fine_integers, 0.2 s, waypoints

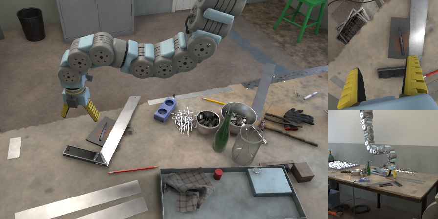R 407 -370 105, 0 0 -100, -51 86 0, 92. Base. Camera 835 281 880, -60 -39 -70, -60 80 6
40694,-37038,10502,8382,-30272,62,9155,0,0,0

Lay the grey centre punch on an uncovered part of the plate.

41302,-37814,11402,8397,-30262,9,9165,-7,-16,0
